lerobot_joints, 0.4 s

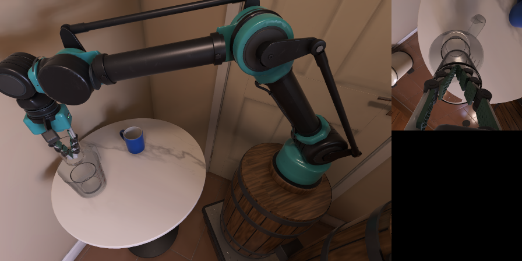R joints -75 44 102 0 90 76, 412 732 920, 0 -1 -100, 0 -100 1, 23. Camera -44 533 1391, 65 -29 -70, -35 -94 6
{"j1.pos": -75.4, "j2.pos": 44.4, "j3.pos": 101.8, "j4.pos": -0.1, "j5.pos": 90.5, "j6.pos": 75.5, "grip.pos": 20}

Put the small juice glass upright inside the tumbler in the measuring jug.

{"j1.pos": -75.4, "j2.pos": 44.4, "j3.pos": 101.8, "j4.pos": 0.0, "j5.pos": 90.1, "j6.pos": 75.5, "grip.pos": 24}
